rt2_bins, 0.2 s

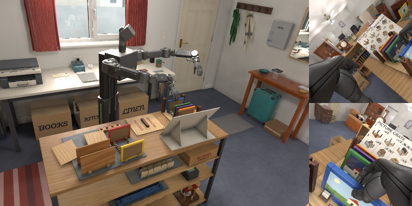R 570 139 147, 12 16 -98, 90 -43 4, 19, tips 12 23 105, 18 55 105, 3 55 105, -10 55 102, -23 58 92. L 623 425 315, 15 -15 -98, -69 69 -21, 81, tips 13 10 103, 18 -89 104, 3 -90 105, -11 -90 102, -24 -88 86. Base. Camera 1238 -1546 1079, -41 77 -48, 86 51 9

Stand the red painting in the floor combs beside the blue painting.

0 126 117 145 128 128 128 193 128 128 128 128 128 128 128 128 128 128 128 128 128 128 128 128 128 128 128 128 128 0 128 128 128 128 128 128 128 128 128 128 128 128 128 128 128 128 128 128
